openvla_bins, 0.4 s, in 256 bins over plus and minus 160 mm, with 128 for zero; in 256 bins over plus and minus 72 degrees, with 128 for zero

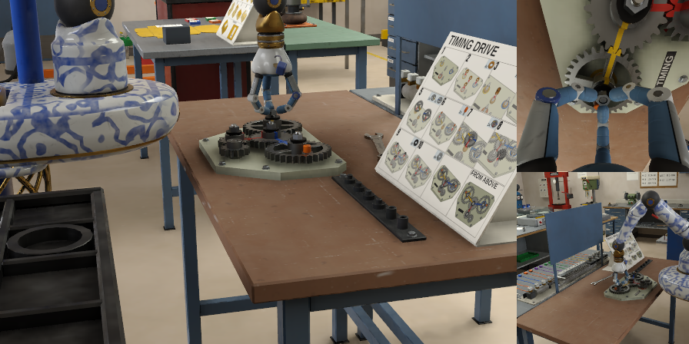R 32 -133 1829, 3 96 28, -96 -6 29, 20, tips 0 -18 132, 16 9 133, -16 9 133. Base. Camera 452, -3 -96 -28

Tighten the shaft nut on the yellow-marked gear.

128 128 128 128 123 126 2 128 128 128 125 126 128 129 127 127 128 128 128
